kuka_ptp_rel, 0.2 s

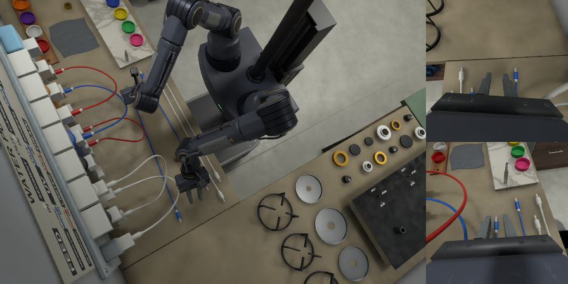R joints -30 53 -8 84 -46 82 141, 492 -142 949, -3 -65 -76, -100 5 0, 26. L joints -8 32 -9 105 -68 61 127, 478 356 958, 10 63 -77, 99 -15 1, 25. Torso joints 521. Base. Camera 663 385 2087, -29 -16 -94, -86 48 18

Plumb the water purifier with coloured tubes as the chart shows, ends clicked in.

R: PTP_REL {A1 0.12, A2 1.26, A3 -0.09, A4 -1.72, A5 1.33, A6 0.76, A7 1.15}
L: PTP_REL {A1 1.60, A2 4.81, A3 -0.33, A4 -7.15, A5 1.67, A6 0.59, A7 -2.50}
